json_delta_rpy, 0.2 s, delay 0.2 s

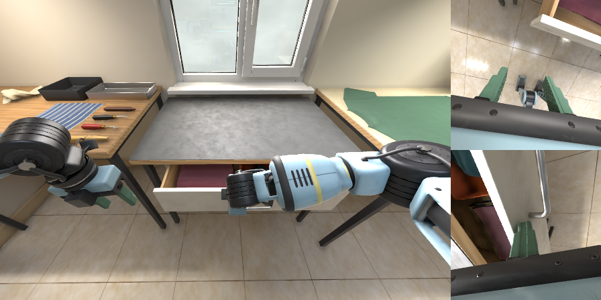R 519 -28 124, 44 6 -90, -90 0 -44, 0. L 433 275 248, 8 -9 -99, 7 -99 9, 60. Base. Head 0 43. Camera 241 0 610, 73 0 -68, 0 -100 0

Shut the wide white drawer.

{"right": {"position": {"x": 21.7, "y": 0.0, "z": -0.3}, "rotation": {"roll": 0.3, "pitch": -1.6, "yaw": 0.1}}}
